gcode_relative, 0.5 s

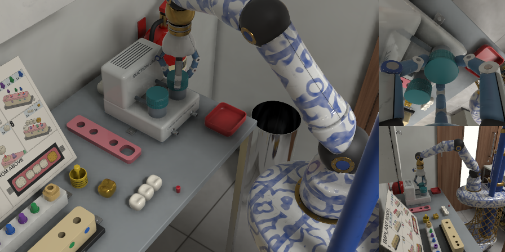R 562 22 122, 0 1 -100, -95 -30 0, 51, tips 0 -33 146, 26 17 145, -32 16 146. Base. Camera -257 815 1024, 50 -52 -69, -70 -72 3

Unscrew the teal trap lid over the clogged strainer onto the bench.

G91 G1 X0.1 Y-0.5 Z1.5 A-0.5 B-0.2 C57.4 S36.0
M100 (index) 1.0 -0.4 -0.1
M100 (middle) 0.0 1.0 0.0
